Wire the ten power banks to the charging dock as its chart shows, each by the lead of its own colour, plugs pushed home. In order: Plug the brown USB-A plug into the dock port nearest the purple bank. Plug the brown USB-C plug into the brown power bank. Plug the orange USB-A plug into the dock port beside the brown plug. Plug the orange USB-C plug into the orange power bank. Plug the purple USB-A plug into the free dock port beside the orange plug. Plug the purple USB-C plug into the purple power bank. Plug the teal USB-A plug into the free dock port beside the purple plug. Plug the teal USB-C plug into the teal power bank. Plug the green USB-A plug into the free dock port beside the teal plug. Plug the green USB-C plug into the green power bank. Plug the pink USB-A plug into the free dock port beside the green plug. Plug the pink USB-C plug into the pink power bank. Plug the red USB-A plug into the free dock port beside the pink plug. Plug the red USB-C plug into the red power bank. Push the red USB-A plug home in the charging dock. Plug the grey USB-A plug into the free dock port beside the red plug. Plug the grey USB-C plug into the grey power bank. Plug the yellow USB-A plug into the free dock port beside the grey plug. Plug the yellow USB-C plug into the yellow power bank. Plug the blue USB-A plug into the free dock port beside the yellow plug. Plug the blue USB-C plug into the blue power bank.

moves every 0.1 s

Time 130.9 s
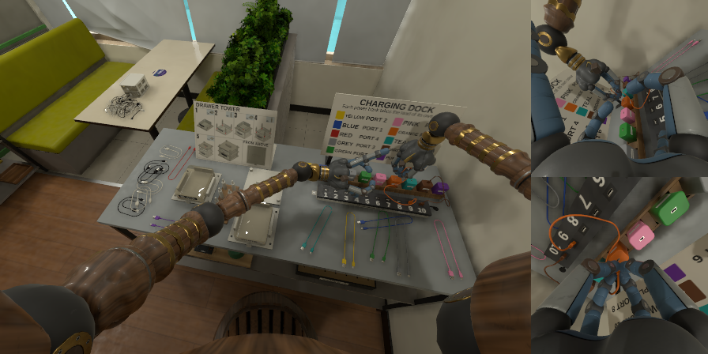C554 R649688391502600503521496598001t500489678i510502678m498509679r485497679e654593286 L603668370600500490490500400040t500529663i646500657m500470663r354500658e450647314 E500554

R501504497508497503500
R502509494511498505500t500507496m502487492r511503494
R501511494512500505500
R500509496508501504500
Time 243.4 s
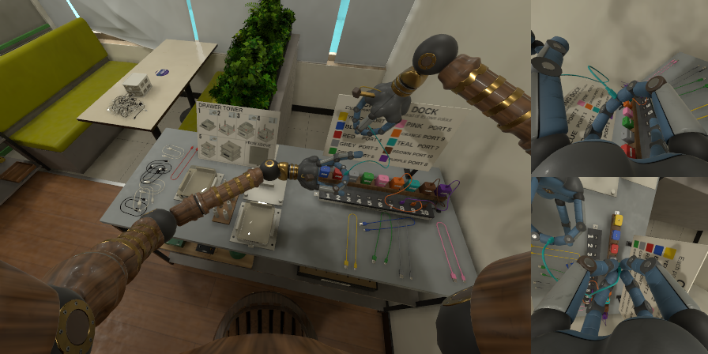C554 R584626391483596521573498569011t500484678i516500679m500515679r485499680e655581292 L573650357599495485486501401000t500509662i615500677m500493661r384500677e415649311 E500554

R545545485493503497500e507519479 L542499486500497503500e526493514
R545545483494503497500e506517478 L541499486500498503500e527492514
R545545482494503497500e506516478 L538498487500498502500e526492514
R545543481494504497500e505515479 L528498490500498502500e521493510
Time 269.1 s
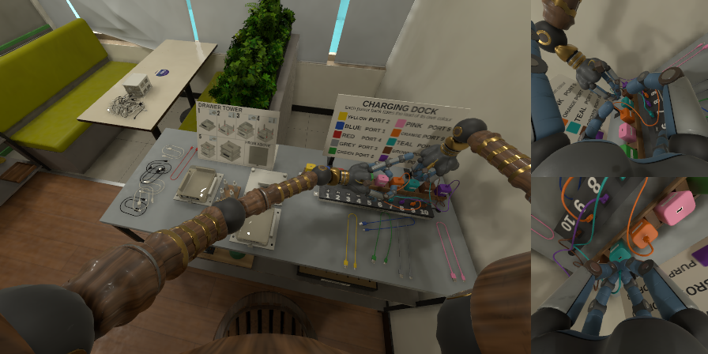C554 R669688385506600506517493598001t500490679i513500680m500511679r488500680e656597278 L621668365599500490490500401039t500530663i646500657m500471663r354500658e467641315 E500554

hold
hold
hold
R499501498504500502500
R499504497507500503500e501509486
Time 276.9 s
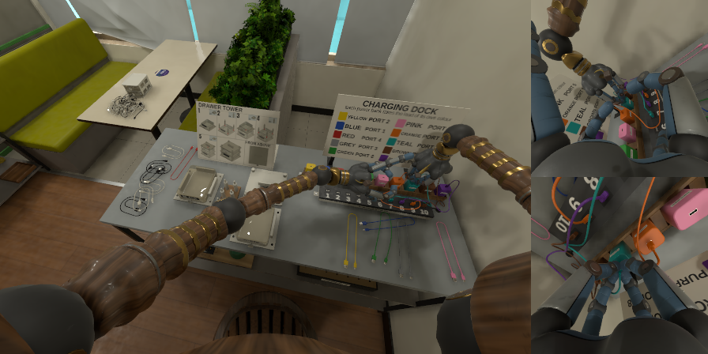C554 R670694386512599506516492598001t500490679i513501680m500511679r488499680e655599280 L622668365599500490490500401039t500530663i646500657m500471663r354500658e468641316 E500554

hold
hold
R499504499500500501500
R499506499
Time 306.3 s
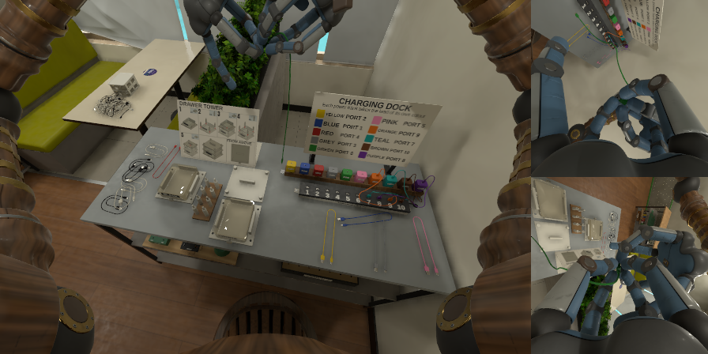C554 R499548377423564500454445569017t500482680i517500680m500518680r482500680e628556327 L494553377573569500500500600008t500513664i616500677m500485664r385500677e367556328 E500554

Ri493500499m500493499r502500499 Lt500493495m499511492
Ri492500499m500492499 Lt500492494m499512491
Ri498500499m500493499 Lt500492493m499513490
Rm500492499 Lt500491493m499515489
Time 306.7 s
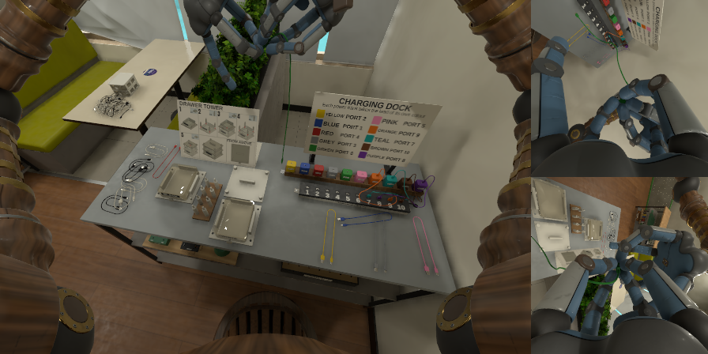C554 R499548377423564500454444569013t500481679i514501681m500514681r482500680e628556327 L495553377573569500500500600008t500513664i616500677m500485664r384500677e367556328 E500554

Rt500502499i494499497m500495497r504500498 Lt500490492m499515488
Rt500505498i489499495m499491495r508500496
Rm499492495
Lt500493494m499512491
L499499498t500497498m500504497
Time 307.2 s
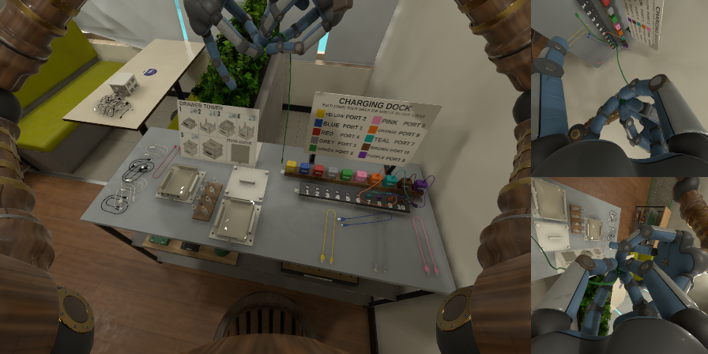C554 R499548377423564500454444569011t500482679i512500680m500512680r483499679e628556327 L495553377573569500500500600008t500513664i616500677m500485664r384500677e367556328 E500554

Ri492499496 L496499498t500501500m500499500
L490500499t500502500m500498500
L483500500t500503500m500497500
L477497505t500506500i511500494m500494500r489500494e494502495
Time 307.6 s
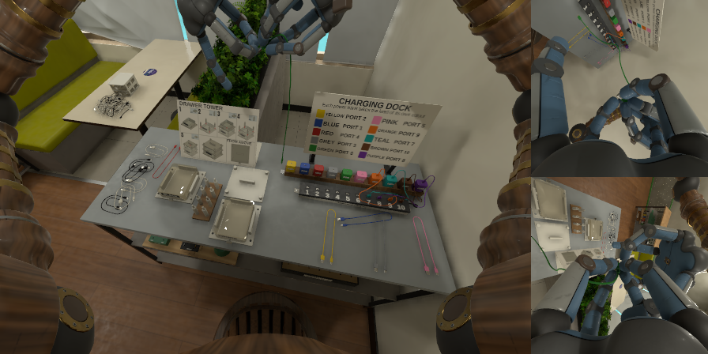C554 R499548377423564500454445569011t500481679i512500680m500512680r483499679e628556327 L490553377573569500500500600011t500515664i616500677m500484664r384500677e364558327 E500554

L474492511t500510499i517500491m500490499r481500489e494499495
L477490512t500513499i523500486m500487499r480500488
L483491511i516500489m500490500r482500488
L491495506i511500491r487500491
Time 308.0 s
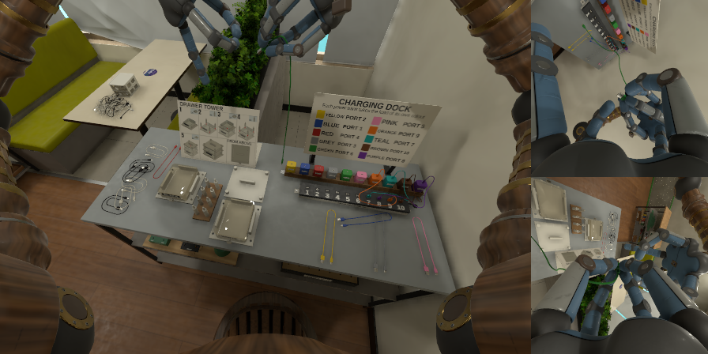C554 R499549377423564500454445569011t500481679i512500680m500512680r483499679e628556327 L481551382573569500500500600036t500528663i637500665m500472663r363500665e363558325 E500554

Li508500493m500498500r491500493
Li506500495
hold
Li502500498r499500499
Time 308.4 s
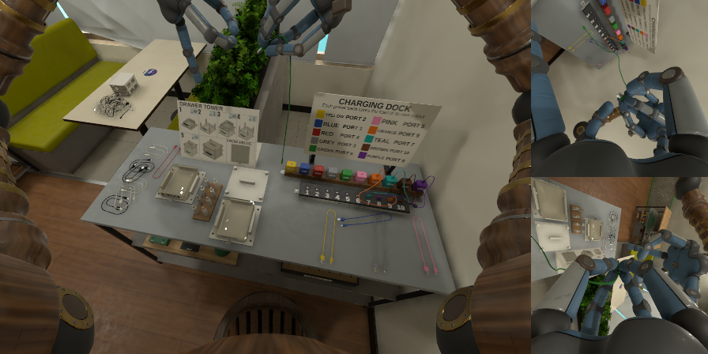C554 R499549377423564500454445569011t500481679i512500680m500512680r483499679e628556327 L480550383573569500500500600040t500530663i645500658m500470663r355500658e362557325 E500554

hold
hold
L500504501498496500500
L499510503494491500500
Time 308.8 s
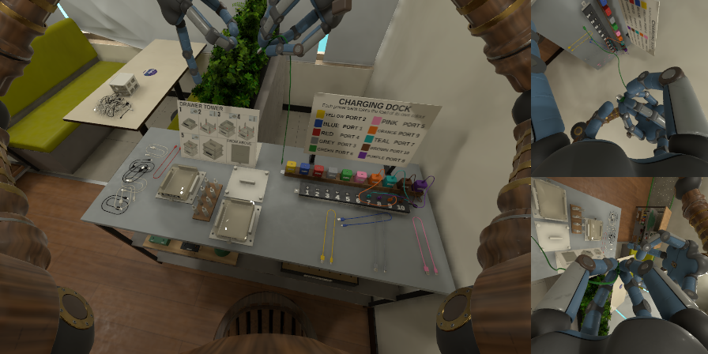C554 R499549377423564500454445569011t500481679i512500680m500512680r483499679e628556327 L480551383572569501498501600040t500530663i646500657m500470663r354500658e362557325 E500554

Ri493499497 L497519507489485500500e494502494
R501499499499502499500 L496526510486479500500e491500491
R503499500498509497500 L495529511484475499500e489504490
R505498502497515495500 L495530511483474498500e489505490
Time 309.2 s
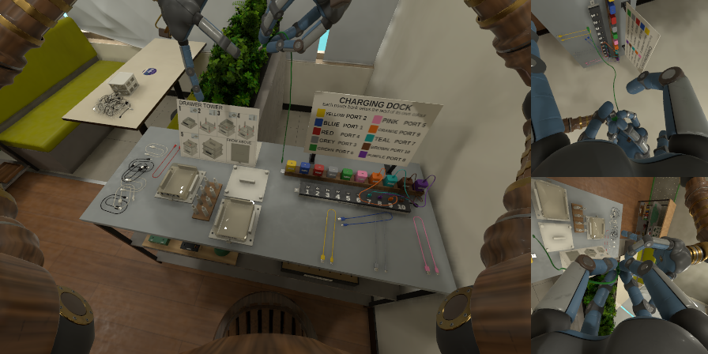C554 R500548377426567505458448574011t500481679i512500680m500512680r483499679e629553326 L478562389572569509464525590040t500530663i646500657m500470663r354500658e358557320 E500554

R507498503496522493500 L496532509483474497500e491504491
R508498504495527492500 L497533509483474496500
R509497505496529492500e503448481 L497533508483474495500
R509498506497530493500t500505497m500493496e500446480 L496534508482474494500
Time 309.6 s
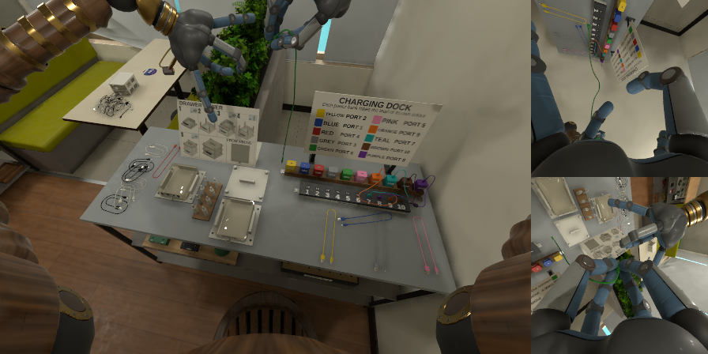C554 R503547381441576528486457589011t500481679i512500680m500512680r483499679e632534318 L477577394571568518437550560040t500530663i646500657m500470663r354500658e353560316 E500554

R509499506498531495500e495459487 L497534506482475492500
R509499506499531496500e490481500 L498535505483476490500
R508498507500531497500e486497512 L499535504483477489500
R508498508502531498500e483497515 L500535503482478488500
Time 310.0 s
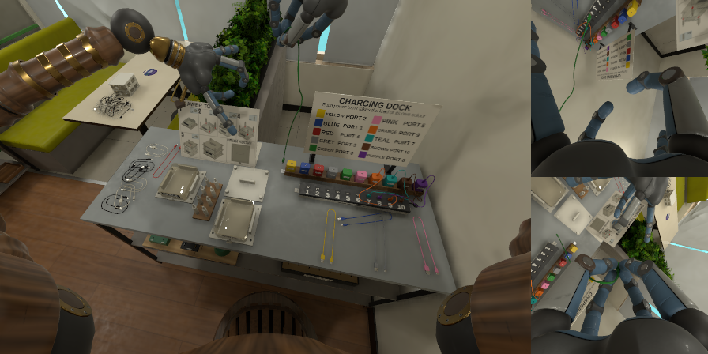C554 R508547386463579549526458587011t500482679i512500680m500512680r483499679e629523317 L476593397573563526432571518040t500530663i646500657m500470663r354500658e349565311 E500554

R508499507504531500500e481500517 L500535501481479486500
R508499506505531501500e478505521 L501535499481481485500
R508499505506529501500e477497517 L502535497481483484500
R507499505507527501500e477494515 L502534496481484483500
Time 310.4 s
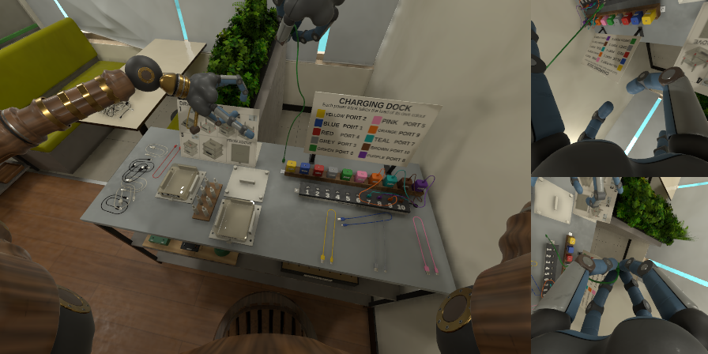C554 R513547390488574566562453563011t500482679i512500680m500512680r483499679e621522323 L477608398579554530451584477040t500530663i646500657m500470663r354500658e346577305 E500554

R505499503506521501500e479502516 L503533493480486482500
R504500501503514501500e484503512 L503533492480488481500
R503500500502507500500e490501507 L505533492479490480500
L506533490479493480500
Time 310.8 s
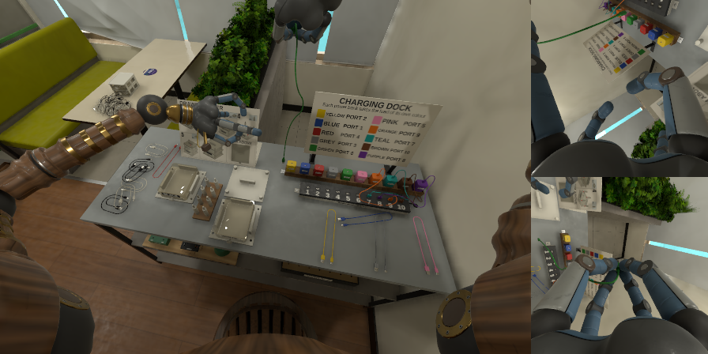C554 R514547391499570571572451549011t500482679i512500680m500512680r483499679e616521327 L479623395587539529483581444040t500530663i646500657m500470663r354500658e346597298 E500554

L506532489479495479500
L507530488478497479500
L507529486478500480500e525556480
L507529485478502480500e528551482
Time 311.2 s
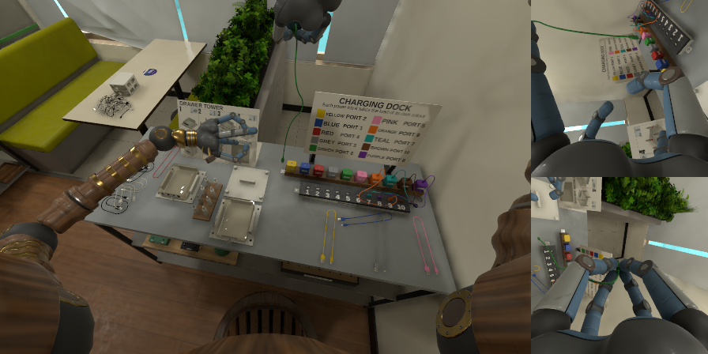C554 R514547391499570571572451549011t500482679i512500680m500512680r483499679e615522328 L481635389596518523508559419040t500530663i646500657m500470663r354500658e354624288 E500554

L508528485478504480500e532548485
L509528484478506480500e533542489
L509527483478508481500
L510525482478511481500
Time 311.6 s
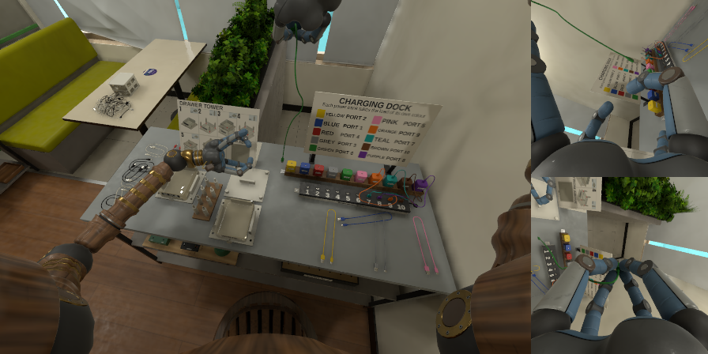C554 R514547391499570571572451549011t500482679i512500680m500512680r483499679e615522328 L484646383599497512513529405040t500530663i646500657m500470663r354500658e368643281 E500554

R501499499 L513523483480511483500e540530501
Ri493498496r507499496 L517521485483510486500e545531500
L525516489489508491500e542525502
L531511493494504496500e530514507
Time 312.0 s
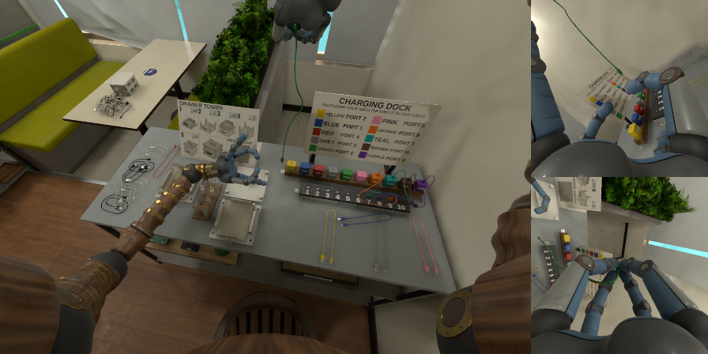C554 R514547392499570571572451549011t500481679i512500680m500512680r483499679e615522328 L493655377597477501501501400040t500530663i646500657m500470663r354500658e385656279 E500554

L527506497498502499500e517505509
L517503499e509502508
L508501499e504500505
Le501499502
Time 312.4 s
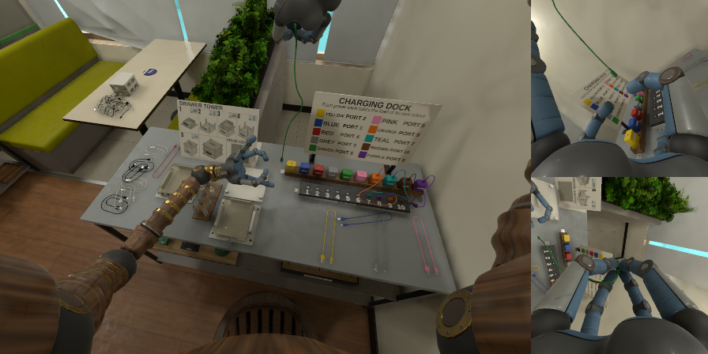C554 R514547392499570571572451549011t500481679i512500680m500512680r483499679e615522327 L499656376597476500500500400040t500530663i646500657m500470663r354500658e390657281 E500554

hold
hold
hold
hold
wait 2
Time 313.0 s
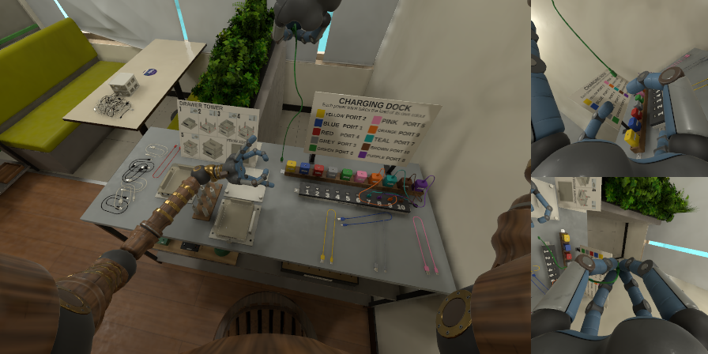C554 R514547392499570571572451549011t500481679i512500680m500512680r483499679e615522328 L499656376597477500500500400040t500530663i646500657m500470663r354500658e390657281 E500554

Rm501494497r507500497 L508495499501506501500t500497500m500503500
L518490500502512502500t500495500m500505500
L526488500503514502500t500495500
L529488499503512502500t500495500m500505500
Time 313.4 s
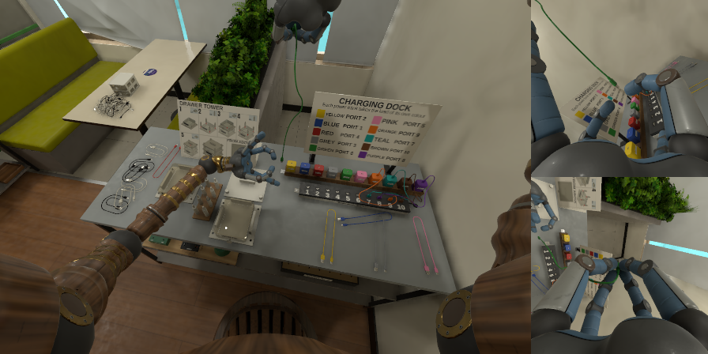C554 R514547392499570571572451549011t500481679i512500680m500512680r483499679e615522328 L506653376597479486486503401032t500525663i646500657m500474663r354500658e392652294 E500554

L525491496502507502500t500495500m500505500e517494522
L517494495t500495500m500505500e514502507
L508497495500500500500t500495500m500505500
Lt500495500m500505500
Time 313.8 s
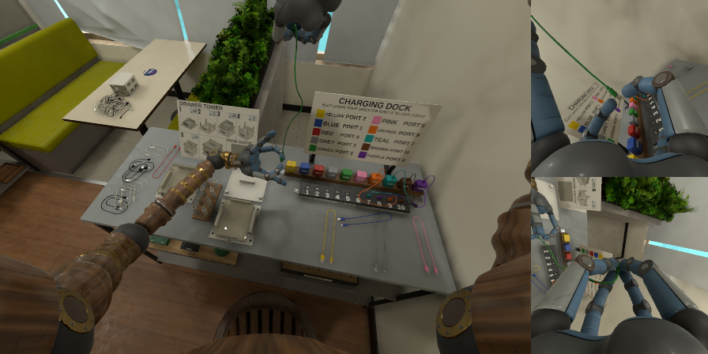C554 R514547391499570571572451549011t500481679i512500680m500512680r484499679e615522328 L514651375596481479479504402019t500518663i646500657m500480663r354500658e396651299 E500554

Lt500495500m500505500
Lt500495500m500505500
Lt500495500m500505500
Lt500495500m500505500
